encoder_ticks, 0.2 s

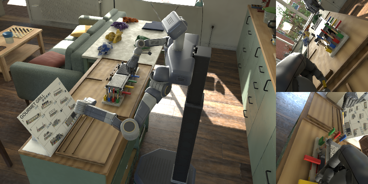R joints 82 85 -91 114 112 -65 -49, 361 -221 161, 0 0 -100, 26 96 0, 0, tips 21 44 80, 18 45 123, 6 43 75, -10 40 66, -23 39 59. L joints 65 67 -78 76 117 -78 -96, 505 248 137, 27 -28 -92, 9 96 -27, 3, tips 15 -34 124, 16 -60 125, 7 -45 62, -10 -42 56, -22 -42 51. Torso joints 608. Base. Camera -85 1356 1154, 20 -79 -58, -96 -27 3
2986,3018,1007,3347,3322,1314,1489,0,21,44,80,18,45,123,6,43,75,-10,40,66,-23,39,59,2792,2809,1162,2910,3382,1161,961,3,15,-34,124,16,-60,125,7,-45,62,-10,-42,56,-22,-42,51,608,0,0,2048

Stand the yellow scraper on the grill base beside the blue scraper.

2986,3019,1008,3347,3323,1313,1489,0,22,44,80,17,48,124,6,43,75,-10,40,67,-23,39,59,2702,2837,1163,2868,3426,1139,1049,0,16,-46,120,18,-48,122,7,-45,62,-11,-43,56,-22,-42,51,608,0,0,2048
